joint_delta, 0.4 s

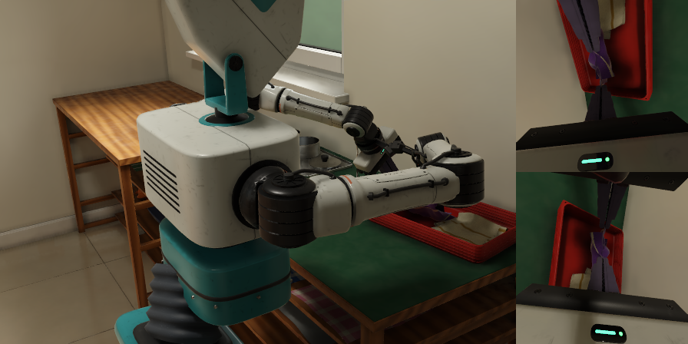R joints 89 11 -99 67 -100 38 -40, 664 88 92, 49 50 -71, 80 6 59, 2. L joints 96 34 -104 92 58 -66 -16, 649 188 92, 59 9 -80, -80 -9 -60, 2. Torso joints 308. Base. Camera -364 -935 702, 44 83 -35, 87 -48 -5

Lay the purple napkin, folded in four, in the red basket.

R491516486543473499545503 L485507497524501492514501 B500500500
